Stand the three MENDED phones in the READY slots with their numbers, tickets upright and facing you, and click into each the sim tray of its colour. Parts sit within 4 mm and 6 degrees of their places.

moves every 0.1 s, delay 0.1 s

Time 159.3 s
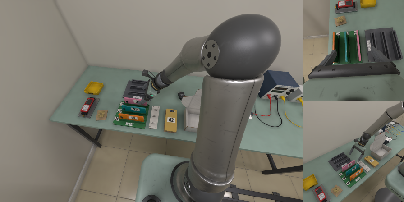C553 R482639361437577510516500599109e532528295

hold
hold
hold
hold
hold
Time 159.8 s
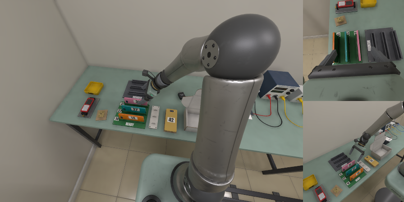C553 R482639361437577510516500599109e532528295

done
